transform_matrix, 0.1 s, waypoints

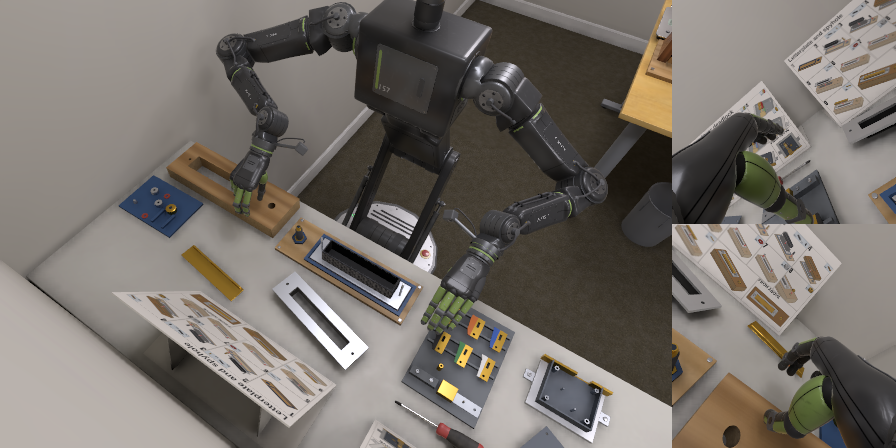R 491 -204 100, 22 0 -98, 97 9 22, 53, tips 15 14 124, 23 82 125, 6 82 125, -10 40 65, -22 39 59. L 512 341 152, 50 -3 -86, -86 8 -50, 96, tips 15 12 123, 21 -106 124, 4 -106 125, -13 -107 122, -28 -104 102. Base. Camera 947 337 1007, -48 -29 -83, -55 83 3
right matrix: -0.090 0.971 0.222 0.491 0.996 0.091 0.005 -0.204 -0.016 0.221 -0.975 0.100; gripper: 0.053; thumb: 0.015 0.014 0.124; index: 0.023 0.082 0.125; middle: 0.006 0.082 0.125; ring: -0.010 0.040 0.065; little: -0.022 0.039 0.059
left matrix: -0.086 -0.860 0.503 0.512 -0.996 0.080 -0.034 0.341 -0.011 -0.504 -0.864 0.152; gripper: 0.096; thumb: 0.015 0.012 0.123; index: 0.021 -0.106 0.124; middle: 0.004 -0.106 0.125; ring: -0.013 -0.107 0.122; little: -0.028 -0.104 0.102
base: 0.000 0.000 0.000

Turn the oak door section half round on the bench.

right matrix: -0.065 0.996 0.065 0.488 0.998 0.066 -0.011 -0.238 -0.015 0.064 -0.998 0.102; gripper: 0.058; thumb: 0.015 0.010 0.124; index: 0.023 0.083 0.125; ring: -0.010 0.040 0.066; little: -0.021 0.039 0.059
left matrix: -0.084 -0.861 0.502 0.513 -0.996 0.075 -0.037 0.341 -0.005 -0.503 -0.864 0.152
